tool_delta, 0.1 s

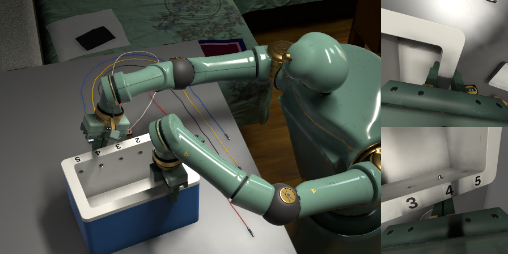R -244 1164 1057, -31 94 -17, -84 -35 -42, 1. L -47 1159 926, 1 100 0, 41 0 -91, 25. Camera 1302, 0 71 71, 100 0 0

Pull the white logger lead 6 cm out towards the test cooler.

R498498504499513505540 L500500500500500501475
